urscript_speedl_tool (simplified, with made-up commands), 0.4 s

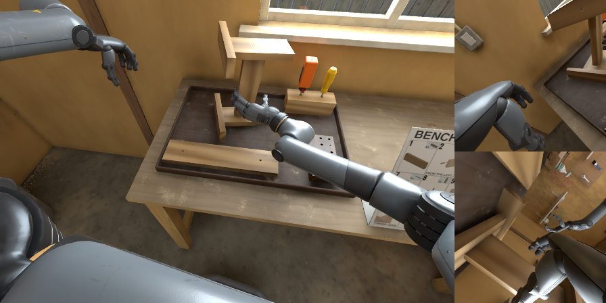R 80 470 579, -13 -1 99, -99 -9 -13, 92, tips 17 -8 123, 29 101 125, 6 101 124, -17 101 121. L -318 371 575, 0 100 1, -31 1 -95, 67, tips 17 -5 123, 27 -89 124, 6 -88 125, -16 -88 121. Base. Camera 1465, 0 80 60, 100 0 0

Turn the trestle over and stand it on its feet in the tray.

right: speedl(in_tool([0.002, 0.000, 0.064, 0.00, 0.02, -0.02]), a=5)
right: rq_move(8)
right: set_thumb([0.000, 0.000, 0.000])
right: set_index([0.000, 0.000, 0.000])
right: set_middle([0.000, 0.000, 0.000])
right: set_ring([0.000, 0.000, 0.000])
left: speedl(in_tool([0.000, 0.000, 0.000, 0.00, 0.00, 0.00]), a=5)
left: rq_move(77)
left: set_thumb([0.000, 0.000, 0.000])
left: set_index([0.000, 0.000, 0.000])
left: set_middle([0.000, 0.000, 0.000])
left: set_ring([0.000, 0.000, 0.000])
set_base([0.000, 0.000, 0.000])
